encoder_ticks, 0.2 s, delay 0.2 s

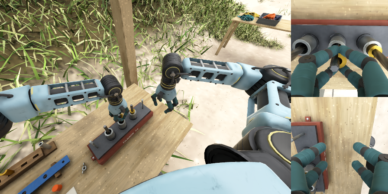R joints 79 66 -78 129 -92 94 38, 374 -220 250, 0 0 -100, -91 -42 0, 44, tips 19 -30 131, 19 31 131, -19 31 131, -19 -30 131. L joints 94 12 -107 92 -88 75 14, 435 -9 178, 2 2 -100, 43 -90 -1, 0, tips 19 5 132, 19 -7 132, -19 -8 131, -19 5 131. Torso joints 780. Base. Camera 126 -30 675, 59 -23 -77, -36 -93 0
2948,2800,1164,3519,999,3123,2476,44,19,-30,131,19,31,131,-19,31,131,-19,-30,131,3120,2190,835,3099,1050,2903,2211,0,19,5,132,19,-7,132,-19,-8,131,-19,5,131,780,0,0,2048

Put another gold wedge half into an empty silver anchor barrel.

2948,2800,1163,3519,999,3123,2475,44,19,-30,131,19,30,131,-19,32,131,-19,-31,131,3078,2182,804,3081,1010,2861,2214,0,19,-1,129,19,2,128,-19,-1,128,-19,-2,128,780,0,0,2048
